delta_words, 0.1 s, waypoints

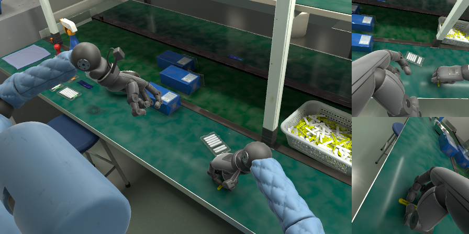R 71 807 646, 0 100 0, -59 0 81, 0, tips 17 35 108, 25 54 109, 6 44 75, -13 40 67. L -117 566 710, 42 72 -56, -42 -39 -82, 29, tips 17 -15 108, 27 -77 109, 6 -44 75, -13 -40 67. Camera 807, -5 64 77, 100 9 0

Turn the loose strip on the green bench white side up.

R down 1 tipleft 1 open 1t501504498i500497498m500500496r500500496 L right 0 open 1t500500500i500500500m500499500r500499500
